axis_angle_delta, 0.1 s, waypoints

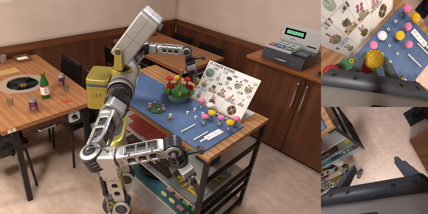R 363 -486 219, 37 21 -91, 49 -87 0, 110. L 474 447 209, 41 -11 -91, -26 -97 0, 48. Base. Camera 221 -1285 1000, 1 86 -51, 100 3 7

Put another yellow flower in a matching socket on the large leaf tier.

right position: 0.0 0.0 0.0; rotation: -0.26 -0.76 0.59 0.3
left position: -0.3 2.8 2.1; rotation: 0.02 -0.01 -1.00 12.8; gripper: 3.8
base: 0.0 0.0 0.0
